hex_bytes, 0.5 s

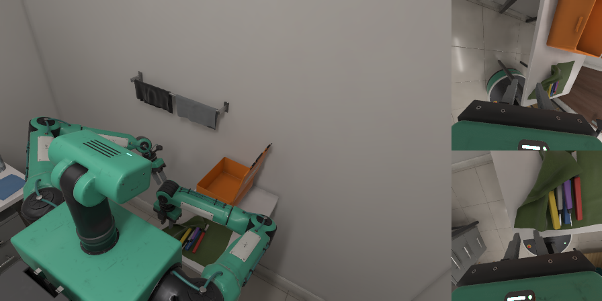R -154 969 708, -6 100 4, 88 7 -48, 29. L -214 934 919, 43 87 -25, 76 -50 -42, 39. Base. Camera 1063, 6 61 79, 99 -10 0

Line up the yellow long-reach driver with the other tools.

99AAD86FEB8E807803B61800800800800800800A51800800800
